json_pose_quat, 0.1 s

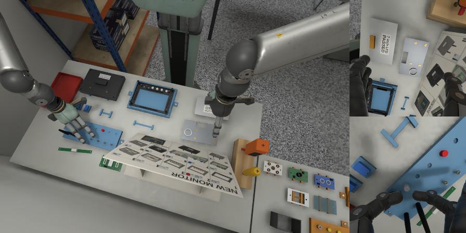R 519 -307 48, 8 11 -99, 63 77 13, 14, tips 0 -17 129, 23 101 131, 0 15 130, -23 101 131. L 384 259 187, -1 1 -100, 98 19 -1, 126, tips 0 76 145, 23 -74 147, 0 -74 147, -23 -74 147. Base. Camera 642 184 789, -33 -11 -94, -26 97 -2
{"right": {"position": [0.519, -0.307, 0.048], "rotation": [0.018, 0.336, 0.939, 0.065], "gripper": 0.014, "thumb": [0.000, -0.017, 0.129], "index": [0.023, 0.101, 0.131], "middle": [0.000, 0.015, 0.130], "ring": [-0.023, 0.101, 0.131]}, "left": {"position": [0.384, 0.259, 0.187], "rotation": [0.007, -0.637, -0.771, 0.000], "gripper": 0.126, "thumb": [0.000, 0.076, 0.145], "index": [0.023, -0.074, 0.147], "middle": [0.000, -0.074, 0.147], "ring": [-0.023, -0.074, 0.147]}, "base": [0.000, 0.000, 0.000]}

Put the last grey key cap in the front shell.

{"right": {"position": [0.523, -0.310, 0.042], "rotation": [0.020, 0.343, 0.937, 0.060], "thumb": [0.000, -0.017, 0.128], "index": [0.023, 0.103, 0.128], "ring": [-0.023, 0.103, 0.128]}, "left": {"position": [0.383, 0.259, 0.186], "rotation": [0.006, -0.637, -0.771, 0.000]}}
